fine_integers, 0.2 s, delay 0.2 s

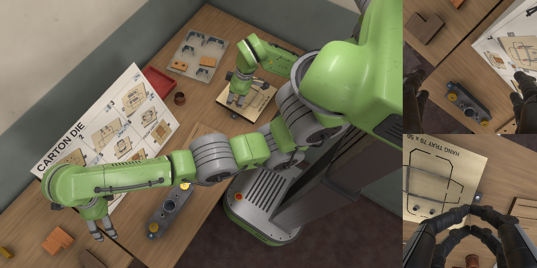R 317 31 80, 6 9 -99, -33 94 6, 0, tips 19 -5 145, 18 5 146, -18 6 145, -18 -5 145. L 401 581 164, 0 0 -100, 71 -71 0, 126, tips 18 74 147, 18 -74 147, -18 -74 147, -18 74 147. Base. Camera 95 561 979, 25 -35 -90, -82 -57 0
31749,3079,7966,-5163,30228,1154,0,1888,-526,14517,1842,529,14561,-1842,587,14534,-1842,-472,14550,40139,58059,16420,29016,12027,-58,12610,1842,7400,14657,1842,-7407,14654,-1842,-7407,14654,-1842,7407,14654,0,0,0

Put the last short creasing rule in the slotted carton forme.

30049,-1512,5028,-138,30667,1590,0,1887,1674,13216,1842,-2767,12358,-1842,-2606,12433,-1842,2723,12357,40123,58023,16445,29026,12029,-49,12610,1842,7400,14657,1842,-7408,14653,-1842,-7408,14653,-1842,7408,14653,-1,-4,-2
